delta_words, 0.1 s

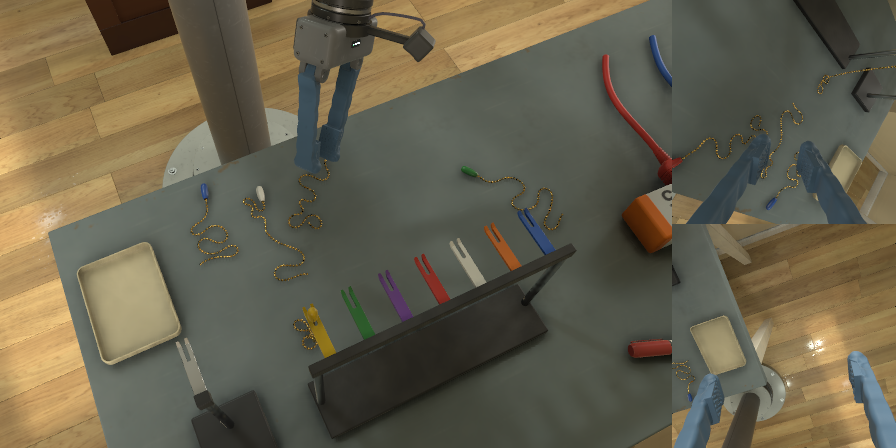R -430 445 185, 0 100 0, -96 0 -28, 124. L -24 598 402, -16 85 -50, -51 -51 -69, 28. Camera 732, 0 89 46, 100 0 0

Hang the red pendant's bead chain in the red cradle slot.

R right 0 L right 3 down 36 away 47 tipaway 11 cw 23 tipright 14
